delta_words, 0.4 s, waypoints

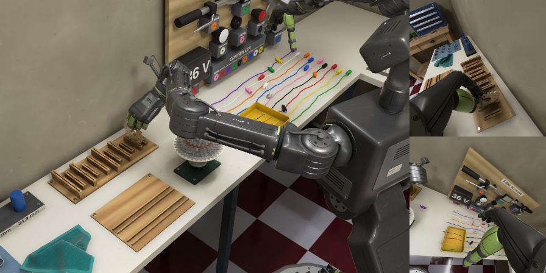R 262 679 1312, 0 100 0, -54 0 84, 96, tips 15 -12 123, 21 106 124, 4 106 125, -13 107 122, -28 104 102. L -171 964 1230, -26 94 21, 64 1 76, 0, tips 15 -39 124, 24 -52 126, 7 -52 125, -10 -40 60, -21 -40 55. Base. Camera 1067, 3 63 77, 100 -5 0

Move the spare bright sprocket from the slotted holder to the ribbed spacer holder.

R down 1 tipaway 0 L right 15 up 56 away 3 tipaway 0 open 1t501489496i499505498m499505498r500499497l500500498
